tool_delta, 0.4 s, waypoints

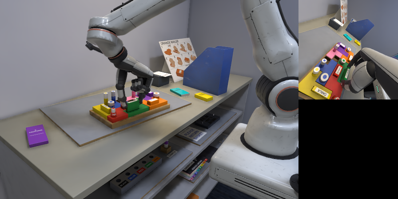R -53 324 809, -1 100 0, 74 1 67, 33, tips 21 29 177, 21 104 178, 9 64 89, -14 60 80, -31 60 72. Base. Camera 1158, 1 36 93, 100 -3 0

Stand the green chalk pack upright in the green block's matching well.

R500500504500500500485t501513498i501487498m500499501r499500501l501500500 B500500500
